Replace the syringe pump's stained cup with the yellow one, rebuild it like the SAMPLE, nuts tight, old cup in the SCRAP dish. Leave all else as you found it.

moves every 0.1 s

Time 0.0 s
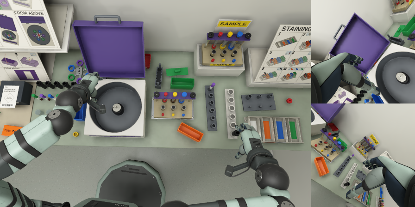C576 R572669259500600499513501599081t513490603i518589604m503590605r489590602e514614212 L447681308500600500488500401081t513510603i518411604m503411605r489410602e400617230

R499499499 L499499499
hold
Li501500500r500509501
Lm501500500r500536496
Li502500500m502500500r502554473
Lr502544457
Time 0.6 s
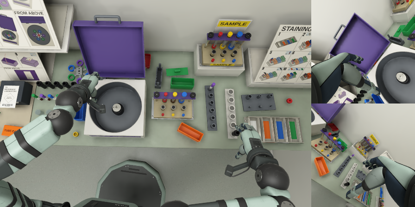C576 R572669259500600499513501599081t513490603i518589604m503590605r489590602e514614212 L447681308500600500488500401081t513510603i519411604m504411605r489446597e400617230

Lr502521462
Lr501504480
hold
Li500501501r500499495
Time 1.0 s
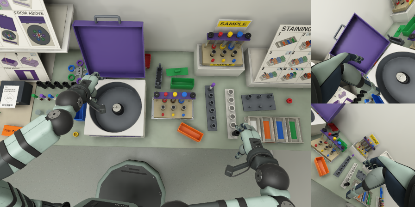C576 R572669259500600499513501599081t513490603i518589604m503590605r489590602e514614212 L447681308500600500488500401081t513511603i520411604m505411605r492467559e400617230

L495503494500501500500t500497501i500506501m500504500
L489509488500503500500t500493501i500510501m500507500
L479513480500506500500t500490501i500511500m500510500
L470515472500510499500t500489500m500511500
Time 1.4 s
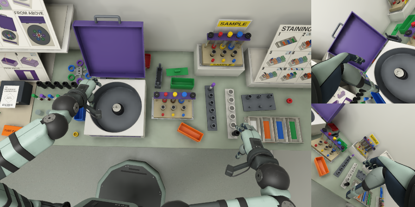C576 R573669259500600499513501599081t513490603i518589604m503590605r489590602e514614212 L443684303499600500483500401072t513504605i520422606m505417605r491466555e393617227

L463519470500513499500t500489500i500506499m500511500e441515494
L460525475500516500500t500489500i500507500m500511500e431532503
L460531483500518500500t500489500i500510500m500511500e434543507
L463537487500518500500t500498500i500501500m500501500e444544502
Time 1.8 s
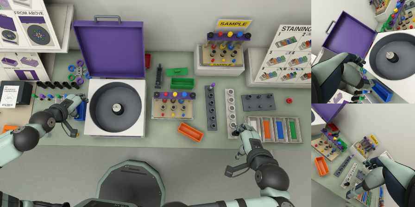C576 R572669259500600500513501599081t513490603i518589604m503590605r489590602e514614212 L426695292500600501461501408048t513491605i520431605m505431605r491466555e365629226

L468540487500518500500t501485499i500507500m500506499r500500499e453542497
L472542485500518500500t499500500i500502500m500502500r500501500
L474542482500518500500t500498500i500505500m500505500
L475543481500516500500t500491498i500505499m500505499e467550490
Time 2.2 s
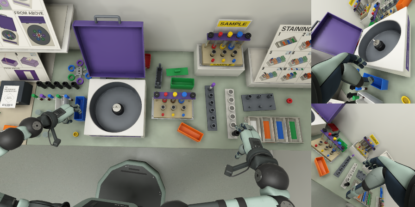C576 R572669259500600499513501599081t513490603i518589604m503590605r489590602e514614212 L413713286501600500438501421038t513486605i520435605m505435605r491467555e347647223

L476544480500513500500t502474493i499513498m500512497r500500498e471554488
L478544478500509501500t500497500i500502500m500502500r500499500e475554484
L482542479500505501500t499509502i500496501m500497502e482552484
L485540480t499515503i501493501m500494502r500500501e487547482
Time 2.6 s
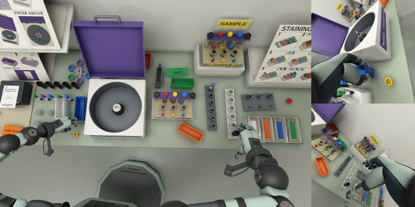C576 R572669259500600499513501599081t513490603i518589604m503590605r489590602e514614212 L404733277500600500428500431024t513476603i519440605m505440605r491466555e336671216

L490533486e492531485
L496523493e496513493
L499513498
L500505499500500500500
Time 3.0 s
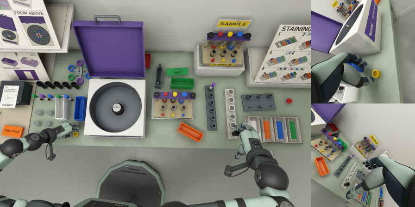C576 R572669259500600499513501599081t513490603i518589604m503590605r489590602e514615212 L401744273500600500427500431035t512484604i520437605m505437605r491466555e334680212

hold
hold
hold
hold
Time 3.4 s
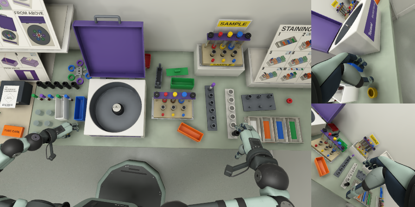C576 R572669259500600499513501599081t513490603i518589604m503590605r489590602e514615212 L401744273500600500427500431035t512484604i520437605m505437605r491466555e334681212

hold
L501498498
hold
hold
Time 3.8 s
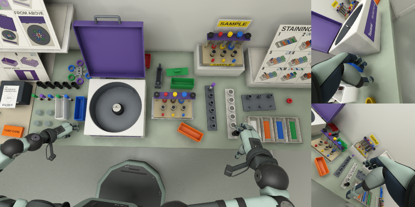C576 R572669259500600499513501599081t513490603i518589604m503590605r489590602e514615212 L401744273500600500427500431035t512484604i520437605m505437605r491466555e334681212

L499498500
L493494502
L485489503500500499500
L480484505499496499500
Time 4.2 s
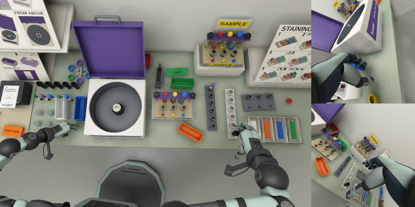C576 R572669259500600499513501599081t513490603i518589604m503590605r489590602e514615212 L398742274501600500427500431035t512484604i520437605m505437605r491466555e333685210

L478481507498491499500e498506493
L478488503499489500500
L479499498500489501500
L479507497502488501500
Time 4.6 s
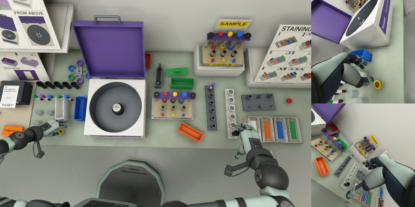C576 R572669259500600499513501599081t513490603i518589604m503590605r489590602e514614212 L388737275502600498438500421035t512484604i520437605m505437605r491466555e333691205

L480513496502489502500
L488515497501493501500e501510488
L496513498500497501500e499500493
L500507499
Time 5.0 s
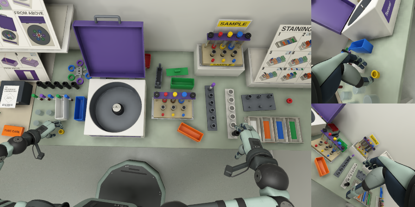C576 R572669259500600500513500599081t513490603i518589604m503590605r489590602e514614212 L382743274500600500448500415035t512484604i520437605m505437605r491466555e334697199

hold
hold
hold
L501504498
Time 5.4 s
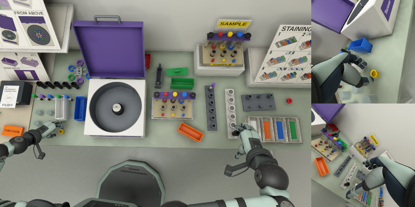C576 R572669259500600499513501599081t513490603i518589604m503590605r489590602e514614212 L383744275500600500448500415035t512484604i520437605m505437605r491466555e333697200

L501510498
L501514498
L500514499
L500513499
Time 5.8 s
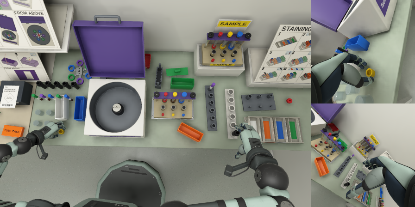C576 R572669259500600499513501599081t513490603i518589604m503590605r489590602e514614212 L383750274500600500448500415035t512484604i520437605m505437605r491466555e334698198

L501510499
L501505499
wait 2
L500499499
Lt500498500i500502500m500502500
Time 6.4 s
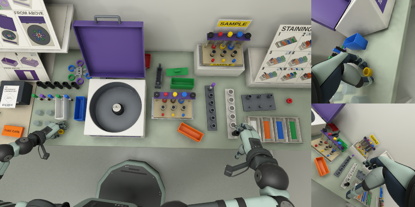C576 R572669259500600499513501599081t513490603i518589604m503590605r489590602e514614212 L383753274500600500448500415035t512484604i520437605m505437605r491466555e334699198

Lt500495500i500505500m500505500
Li500505500m500505500
Lt500496500i500505500m500505500
Lt500496500i500505500m500505500
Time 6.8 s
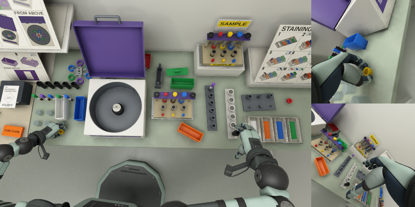C576 R572669259500600499513501599081t513490603i518589604m503590605r489590602e514614212 L383753274500600500448500415024t513479604i520442605m505443605r491466555e334699198

Li500505500m500505500
Lt500496500i500505500m500506500
Lt500501500i500506500m500501500
Li500506500
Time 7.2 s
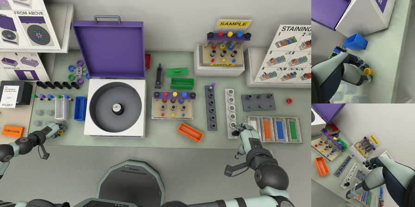C576 R572669259500600499513501599081t513490603i518589604m503590605r489590602e514614212 L383752274500600500448500415020t513479605i520448606m505446606r491466555e334699198

Lt500495499i499501499m500503498
Lt501489498i499501499m500505498r500500498
Lt501490498
L501498499i500503499r500500497
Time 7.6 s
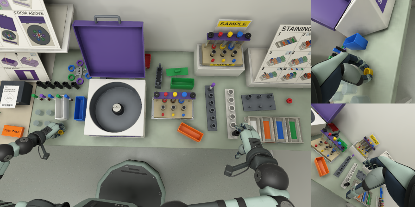C576 R572669259500600499513501599081t513490603i518589604m503590605r489590602e514614212 L383753274500600500448500415018t513477604i520447606m505447605r491466553e334699198

L501490499t501492498
L502480500i499504499m500505498r500500498
L507470504t501492498r500500498
L515463509t501491498r500500498
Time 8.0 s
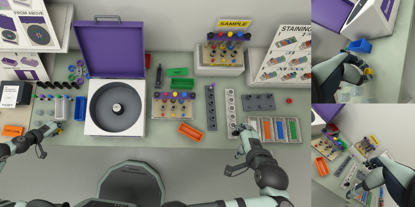C576 R572669259500600499513501599081t513490603i518589604m503590605r489590602e514614212 L385743276500600500448500415018t513477604i520447606m505447605r491466551e333696200

L526461514r500500498
L534462517r500499498
L539464515i500505498m500506498r500499498
L543466512
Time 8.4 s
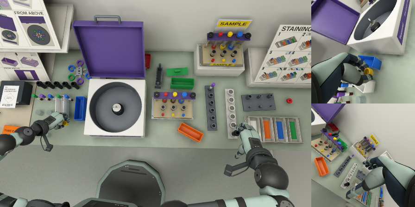C576 R572669259500600499513501599081t513490603i518589604m503590605r489590602e514614212 L399727283500600500448500415018t513477604i520448605m506447605r491465548e336673216

L546468508t500490497r500499499
L547471505i499504499r500499499
L545475502499500500500t501489497
L541479502r500499499
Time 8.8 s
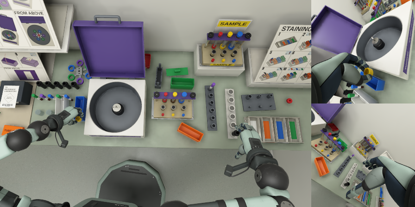C576 R572669259500600499513501599081t513490603i518589604m503590605r489590602e514614212 L419715286499600500448499415017t513477604i520448605m506447605r491464547e348651229

L531484502
L519488502
L508493501m499506498
Lt501489497
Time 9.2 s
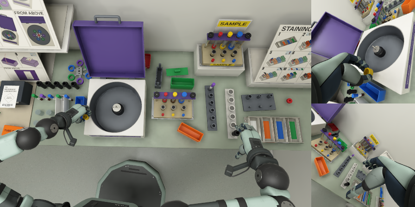C576 R572669259500600499513501599081t513490603i518589604m503590605r489590602e514614212 L427711287500600500448500415017t513477604i520448605m505447605r491464547e356643234

hold
hold
hold
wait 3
L499500499
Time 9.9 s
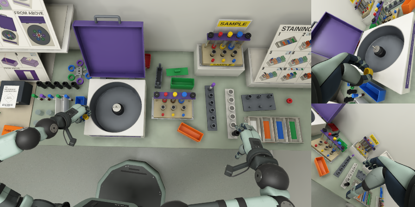C576 R572669259500600499513501599081t513490603i518589604m503590605r489590602e514614212 L427711288500600500448500415017t513477604i520448605m505447605r491464547e356643234

hold
hold
hold
B501497501
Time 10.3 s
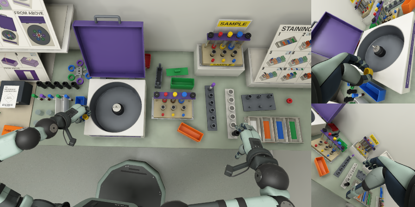C576 R572669259500600499513501599081t513490603i518589604m503590605r489590602e514614212 L426711288500600500448500415017t513477604i520448605m505447605r491464547e356644234

B504489502
B509478504
B513466507
L506499500 B517457509
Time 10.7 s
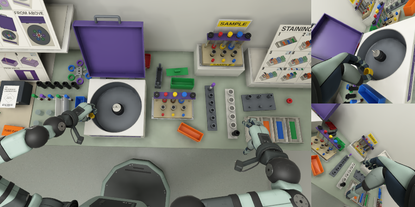C576 R581668264500600499512500599081t513490603i518589604m503590605r489590602e523614215 L435711290500600500449500414017t513477604i520448605m505447605r491464547e365643235

B520449511
B522444512
B523441512
R499499498 B523441512
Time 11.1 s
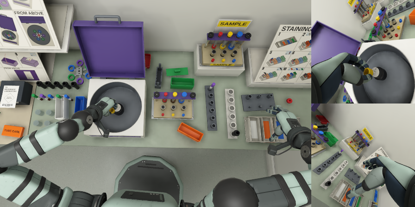C576 R604669275500600499508501600081t513490603i518589604m503590605r489590602e545614224 L457711296500600500452500412017t513477604i520448605m505447605r491464547e387643238

B523443512
B521448511
B518454509
B514463508
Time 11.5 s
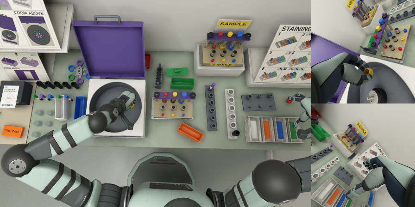C576 R625669286500600499505501600081t513490603i518589604m503590605r489590602e567614233 L477711302500600500455499411017t513477604i520448605m505447605r491464547e409643242

B510473506
B506485503
hold
hold
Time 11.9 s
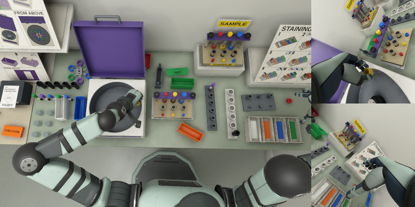C576 R629669288500600499504501600081t513490603i518589604m503590605r489590602e574614236 L481711304500600500456500410017t513477604i520448605m505447605r491464547e416644243

hold
hold
hold
hold
